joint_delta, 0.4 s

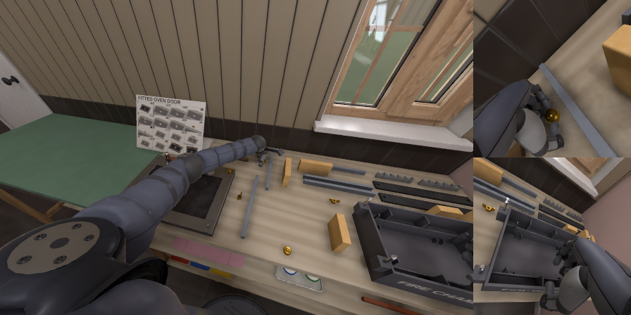R joints 6 73 3 132 55 -83 48, 440 -361 182, 0 0 -100, 99 -16 0, 18, tips 17 24 106, 17 70 107, 7 44 74, -10 40 66, -21 39 60. L joints 64 22 -70 50 42 -51 40, 741 205 -4, 0 0 -100, -100 -7 0, 12, tips 17 -27 106, 18 -64 108, 7 -43 74, -10 -40 66, -21 -39 59. Torso joints 657. Base. Head 28 42. Camera 124 39 596, 66 35 -67, 47 -88 0

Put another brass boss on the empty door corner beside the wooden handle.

R500500500500500500500499t500500500i500500500m500500500r500500500l500500500 L504504502509501491500488t501494498i501506498m500500495r500500495l501500497 B500500500 E499500
